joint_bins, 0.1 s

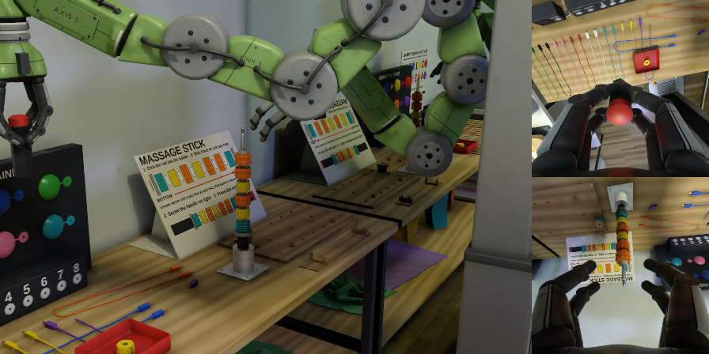R joints -18 -20 31 131 111 135 58, 450 -155 1105, 61 -12 -78, 19 98 0, 66, tips 18 -41 147, 18 41 147, -18 40 147, -18 -40 147. L joints 27 42 55 20 110 160 153, 585 451 1189, 0 -1 -100, -33 -94 0, 0, tips 18 7 146, 18 -7 146, -18 -9 145, -18 6 145. Torso joints 815. Base. Camera -235 1155 1414, 45 -85 -28, -88 -47 0

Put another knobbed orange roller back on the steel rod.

138 134 137 117 124 136 116 134 128 128 128 128 128 128 128 128 128 128 128 128 128 128 129 128 128 128 128 0 128 128 128 128 128 128 128 128 128 128 128 128 128 128 128 128
